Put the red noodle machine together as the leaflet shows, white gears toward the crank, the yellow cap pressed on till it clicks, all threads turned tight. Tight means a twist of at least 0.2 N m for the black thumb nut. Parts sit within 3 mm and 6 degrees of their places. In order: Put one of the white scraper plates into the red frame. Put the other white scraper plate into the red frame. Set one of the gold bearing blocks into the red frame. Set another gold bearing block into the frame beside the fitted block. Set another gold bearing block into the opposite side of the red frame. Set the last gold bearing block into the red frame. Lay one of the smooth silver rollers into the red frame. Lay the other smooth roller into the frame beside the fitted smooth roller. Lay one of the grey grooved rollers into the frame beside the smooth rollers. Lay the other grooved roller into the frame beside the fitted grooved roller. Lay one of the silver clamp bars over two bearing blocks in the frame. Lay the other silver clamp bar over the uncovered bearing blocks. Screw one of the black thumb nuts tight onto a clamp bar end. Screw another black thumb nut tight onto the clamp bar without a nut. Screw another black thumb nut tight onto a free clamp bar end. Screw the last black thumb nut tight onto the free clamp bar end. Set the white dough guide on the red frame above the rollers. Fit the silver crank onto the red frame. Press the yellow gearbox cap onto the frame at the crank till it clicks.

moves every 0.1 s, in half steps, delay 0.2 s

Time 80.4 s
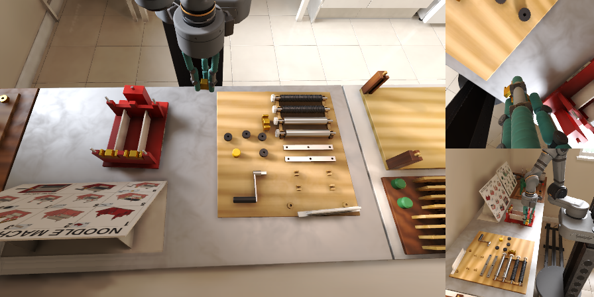C568 R486620347500600500493500400029e464501378

R391500483498498501500e441506511
R391504483498498501500
R395508483499498503500
R419524487499498503500
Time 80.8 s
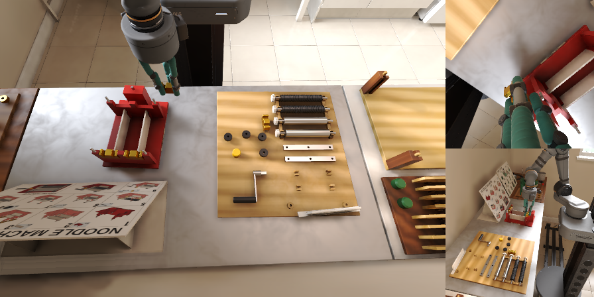C568 R462620343500600501495501400029e449503380

R445540491
R474534495
R494522499
hold
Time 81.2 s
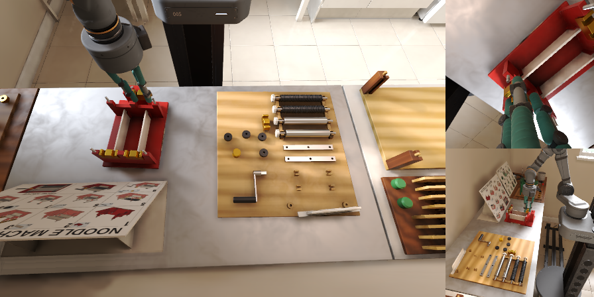C568 R444626340500600500497500400029e441506376

R501502502
hold
hold
R499500498
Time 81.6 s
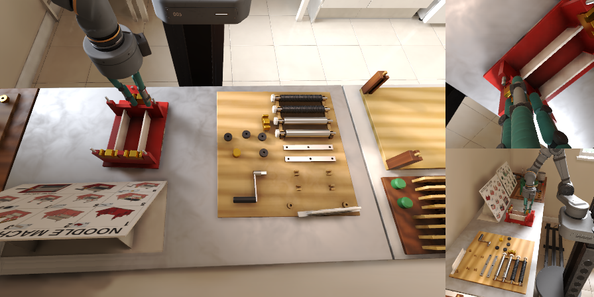C568 R443629340499600500497500400029e441507374

R497504499
R498514501
R499524503
R500528500500498500500
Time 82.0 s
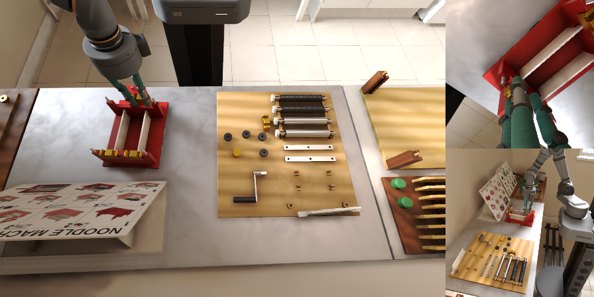C568 R442629340499600500497500400029e441507374

R500526500
R500522500500500500490
R500516500
R500508500
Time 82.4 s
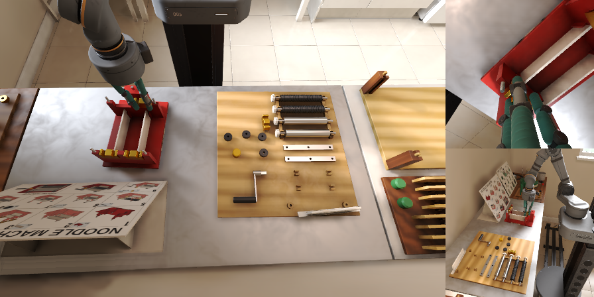C568 R442634340499600500497500400030e441510369

hold
hold
hold
hold
R500500500500500500510
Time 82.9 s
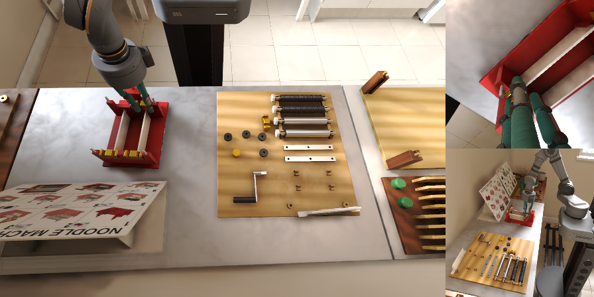C568 R442637340500600500497500400029e441511367

R500500500500500500505
hold
hold
hold
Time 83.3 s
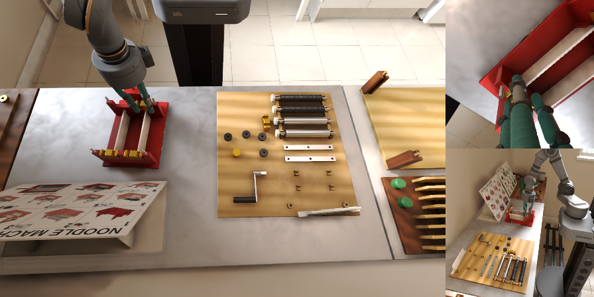C568 R442637340500600500497500400034e441511367

hold
R500488500
R501468502
R518456498500502500503
R547458497500506500500
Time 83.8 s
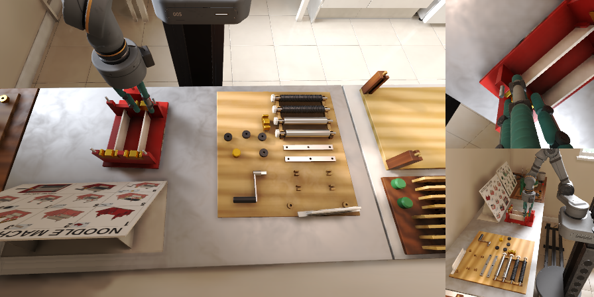C568 R442636340499600500497500400034e441510367

R576466493500510500508
R595474493500512500500
R605482494500512500500
R607488495502514499500
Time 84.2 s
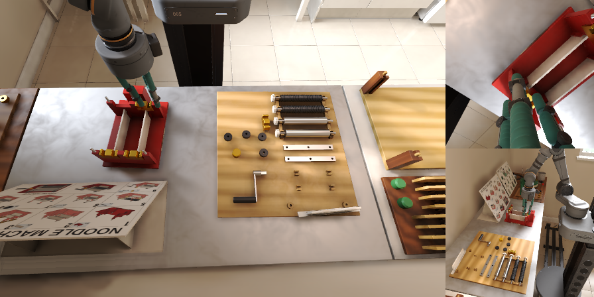C568 R452627340499600500492500400041e446506374

R607494495502514499500
R608498492499514498500
R609498494499514498500
R607500495501514497500
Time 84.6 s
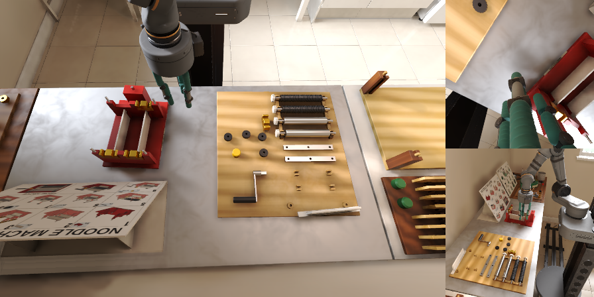C568 R475624339499600500482500402042e459505372

R607502495501514497500
R608502492499514498500
R606504493499514498500e565520483
R607508495499514498500
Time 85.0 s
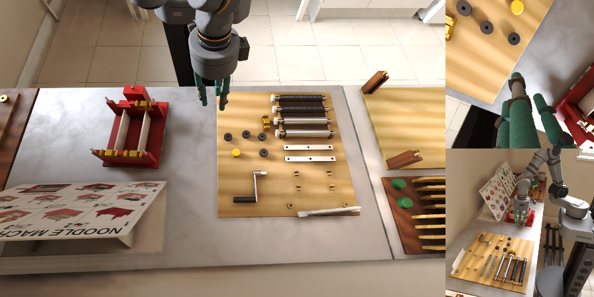C568 R499624337499600500472500404042e474507367

R603516495499514498500
R602524494499512498500
R592534493499510498500
R575544496499510498500
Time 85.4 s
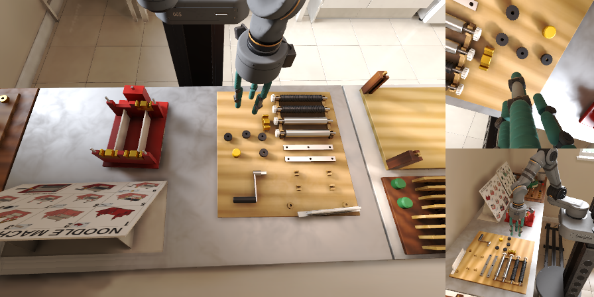C568 R522626336499600500461500408042e490512363

R547542497
R520530497499502498500
R502516499
hold
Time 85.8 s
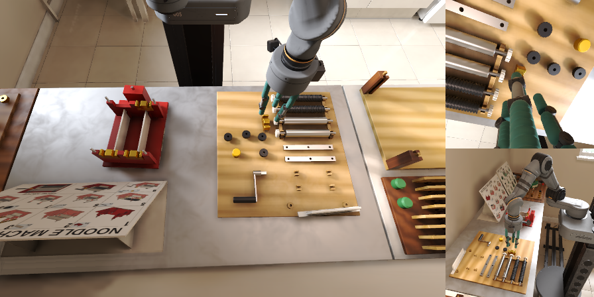C568 R539634335499600500455500411042e506519359

hold
hold
R497522499501500497500
R498546501500498496500
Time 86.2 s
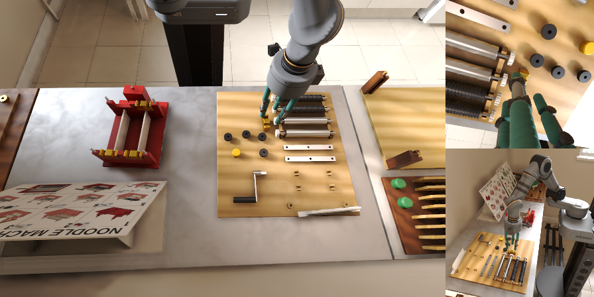C568 R539636335499600500455499411042e506520358

R498552501
R500546500
R500536500
R500524500
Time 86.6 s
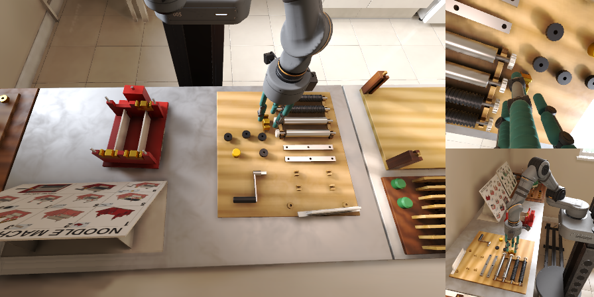C568 R539644335501600500455500410042e508524356

R500512500
hold
hold
R500498500500500500480
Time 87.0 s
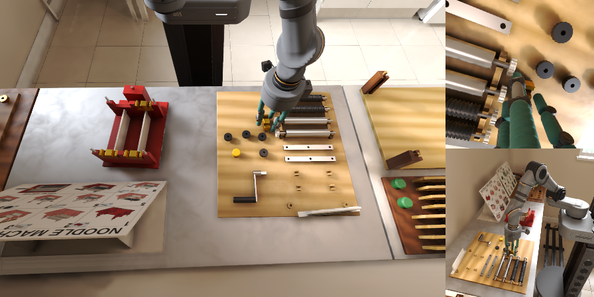C568 R539650335501600500456500410042e511528355

hold
R500500500
hold
hold
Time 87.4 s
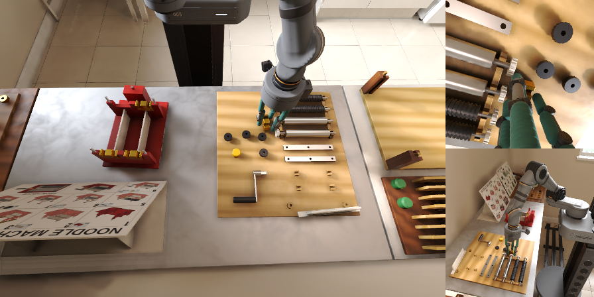C568 R539650335501600500456500410036e511528355

hold
hold
hold
R497476499500502500500
R491450501500504500500
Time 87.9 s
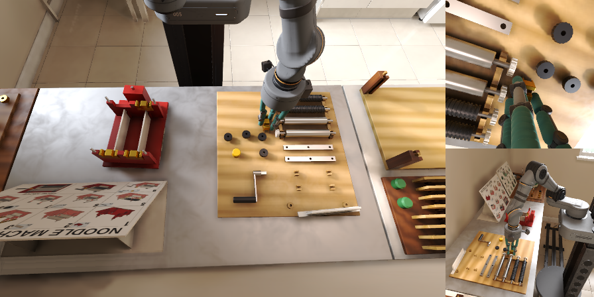C568 R539650335501600500456500410030e511528355

R469432503500512500500
R445424503501522502500
R431420503501528502500
R424422502501532502500
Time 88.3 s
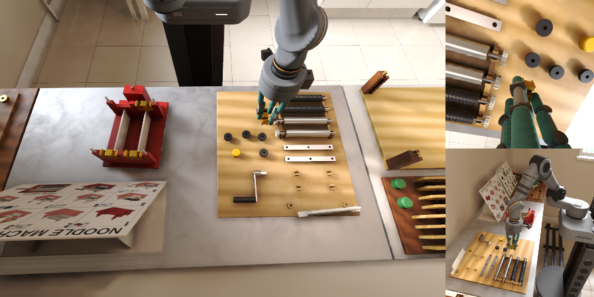C568 R534639336502600499450500414029e505521358

R419432506501534502500
R414446506503536501500
R406460504503540501500
R400472505501542502500
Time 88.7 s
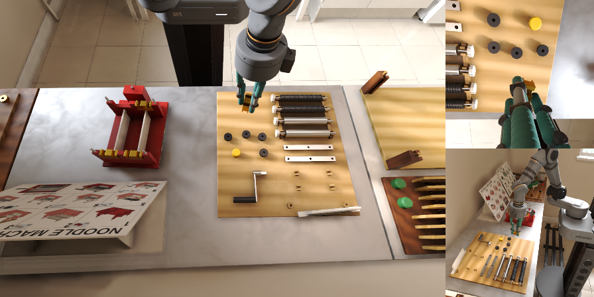C568 R517623336502600499430500428029e487510365

R395484506501544502500
R393494505501544502500
R388498506501546502500
R388500506501546502500
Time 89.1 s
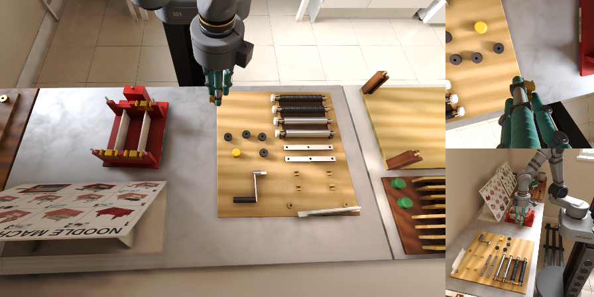C568 R495617338502600499411501455029e470504372

R389500507501546502500
R389500507501546502500
R388500506501546502500
R390502505501546502500
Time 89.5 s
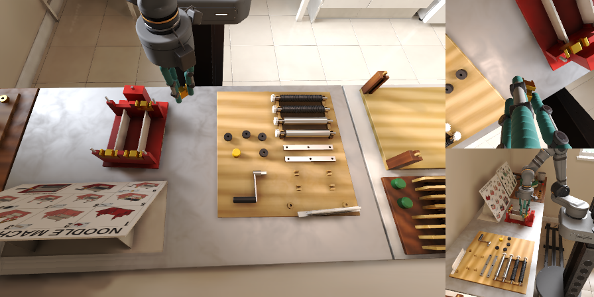C568 R471617339502600500401501488029e456503377

R390506505499546503500e450504510
R390508505500546504500e449506505
R390512505499544503500
R395520506499542503500
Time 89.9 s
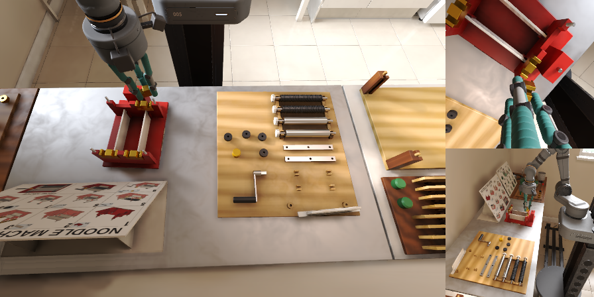C568 R446618340501600500403501524029e444503381

R418532504501534502500
R444540501501524502500
R474532500499512503500
R494520499
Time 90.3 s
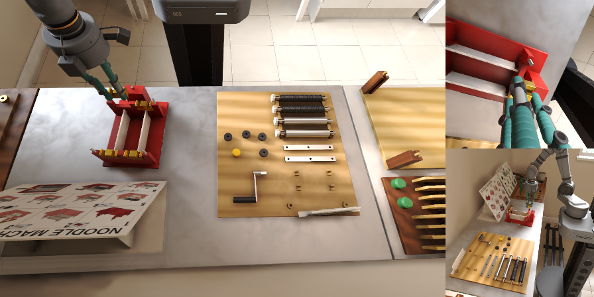C568 R426624341501600501414500551029e434505379

R502510499
hold
hold
hold
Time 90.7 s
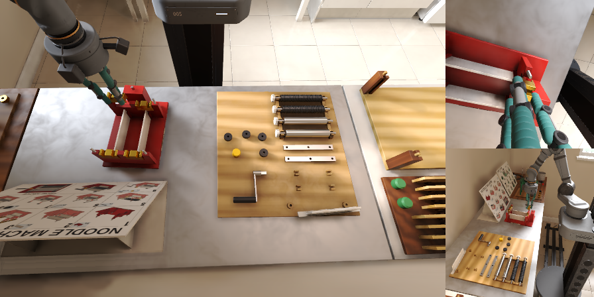C568 R424628341500600500415500553029e432507375

R503500501
R503504498502498499500
R503514498
R502524499
R500528500
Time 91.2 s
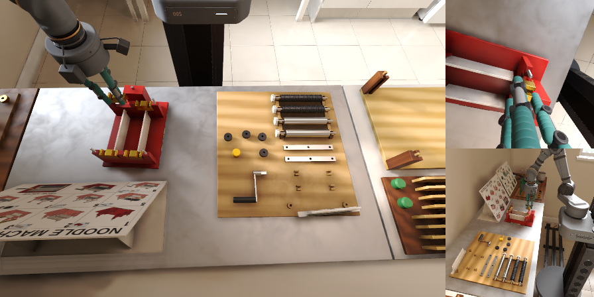C568 R424629341500600501415500553029e432508374

R498528501
R499524503499500498490
R501516502
R500508500500500500500
